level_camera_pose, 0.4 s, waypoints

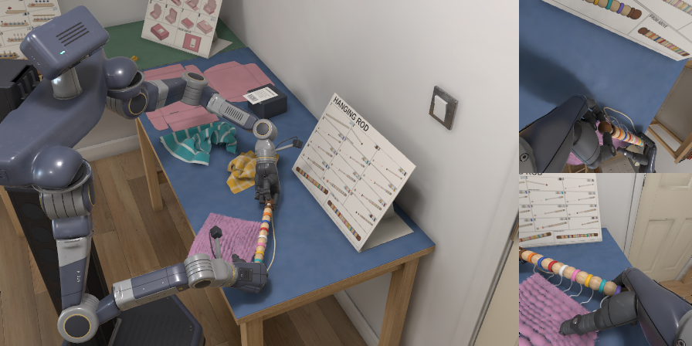R -36 1165 997, 8 81 58, 100 -4 -9, 31, tips 60 -13 115, 21 32 98, 5 34 75, -10 37 59, -15 24 69. L 2 1102 1206, -15 10 -98, -20 -98 -7, 9, tips 17 -29 106, 18 -63 108, 6 -44 65, -10 -42 58, -22 -41 52. Base. Camera 1953, -1 63 78, 100 2 0
R491791499508581558600496491031t500500500i500500500m500500500r500500500l500500500 L500775551485510402480402493009t500500500i500500500m500500500r500500500l500500500 B500500500

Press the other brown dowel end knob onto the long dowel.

Rt500500501i500499500r499504498l502500499 L500776550485510402480402493000t500498499i501505498m500500501l501500500
